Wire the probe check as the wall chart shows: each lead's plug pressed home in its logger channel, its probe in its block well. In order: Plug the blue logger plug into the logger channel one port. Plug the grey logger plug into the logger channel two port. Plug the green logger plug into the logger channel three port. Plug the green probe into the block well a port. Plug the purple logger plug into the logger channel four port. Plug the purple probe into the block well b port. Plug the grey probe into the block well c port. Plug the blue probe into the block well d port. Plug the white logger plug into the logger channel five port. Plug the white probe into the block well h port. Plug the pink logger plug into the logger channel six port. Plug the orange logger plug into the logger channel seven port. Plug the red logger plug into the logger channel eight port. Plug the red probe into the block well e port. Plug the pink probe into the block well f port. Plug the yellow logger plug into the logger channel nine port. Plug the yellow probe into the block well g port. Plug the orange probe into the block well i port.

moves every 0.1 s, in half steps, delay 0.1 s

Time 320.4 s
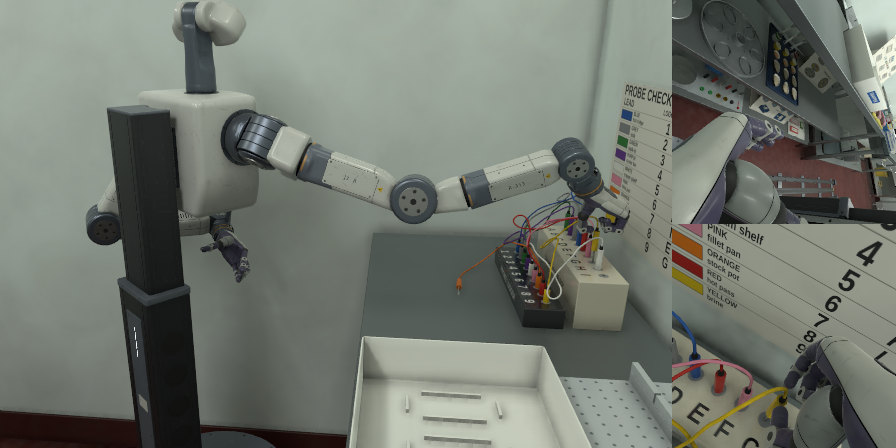C518 R645606550502596528600497502010t518529607i518564608m506543574r491541567l478539559e542584543 L426646612476504403413454520096t515512623i521394624m504394625r487393622l472396602e341628632

Rt500505500
Ri500495500
Ri500495500
Rt500501500
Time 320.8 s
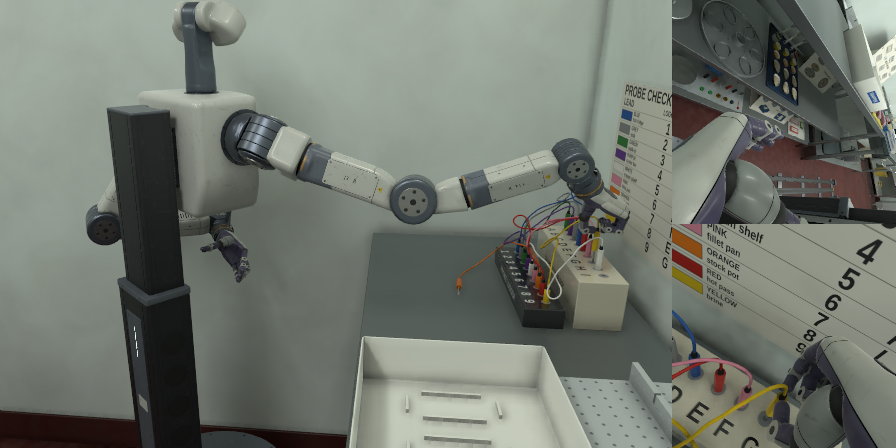C518 R645606550502596528600497502002t518534607i518558608m506543574r491541567l478539559e542584543 L426646612476504403413454520096t515512623i521394624m504394625r487393622l472396602e341628632

Rt500501498i501497498r499500499
Rt500503498m500500498r499500498l501500499
R500508500t500505497i501495497m500500497r500500497l501500498
R500516500t501506498r500500497
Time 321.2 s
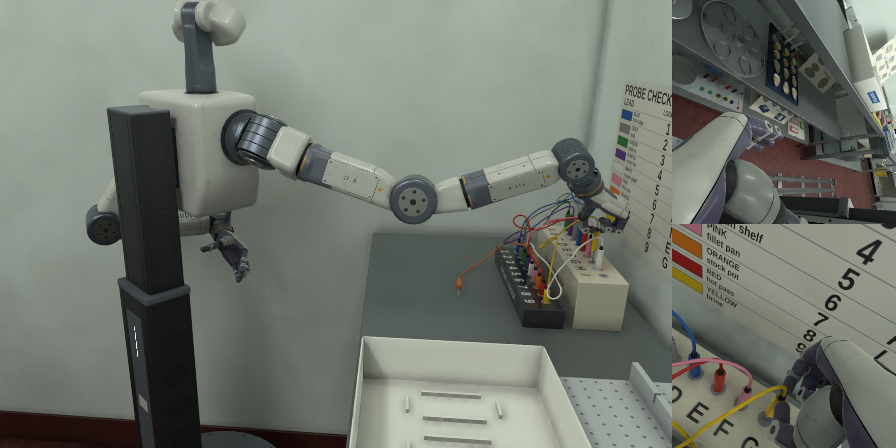C518 R645606550502596528600497502001t518534606i519557608m506543573r490541566l479539559e542584543 L426646612476504403413454520096t515512623i521394624m504394625r487393622l472396602e341628632

R500524500t501506497i501494497m500500497r500500497l500500498
R500532500t501507497i501493497
R503538501l500501499
R501542502t500508497i501492497m500500498r500501498l500501499
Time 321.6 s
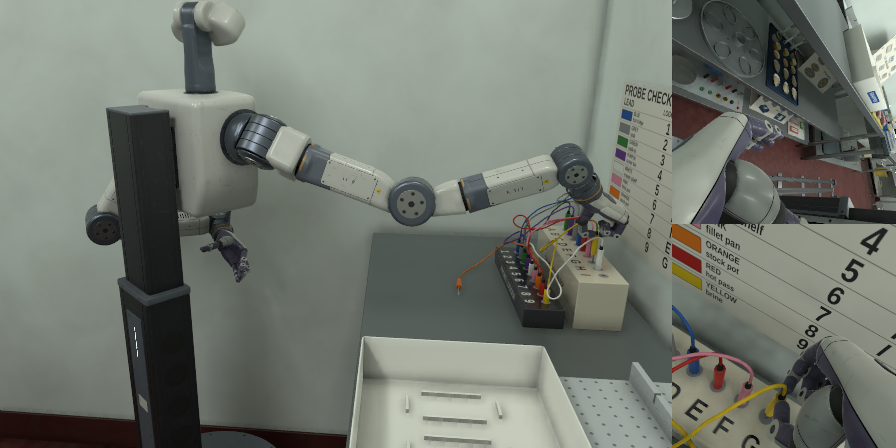C518 R645609549503596528600497502001t518534606i519557607m506543570r490541562l479539556e542585543 L426646612476504403413454520096t515512623i521394624m504394625r487393622l472396602e341628632

R501546504
R501542504t500509496i502491496l500500499
R501536504
R501534502t501510495i502490495m500501499
